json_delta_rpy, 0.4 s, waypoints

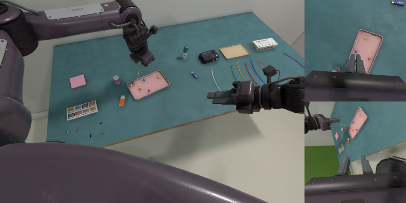R 443 -90 1043, 13 77 -63, 16 -64 -75, 30. L 604 217 957, 34 0 -94, -47 -87 -17, 3. Camera 121 20 1475, 49 16 -86, 31 -95 0

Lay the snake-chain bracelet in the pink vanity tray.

{"right": {"position": {"x": -0.1, "y": 0.0, "z": 0.0}, "rotation": {"roll": 0.1, "pitch": 0.0, "yaw": 0.0}}, "left": {"position": {"x": 3.7, "y": -76.0, "z": -77.2}, "rotation": {"roll": -2.7, "pitch": -0.3, "yaw": -0.4}, "grip": 0.00}}
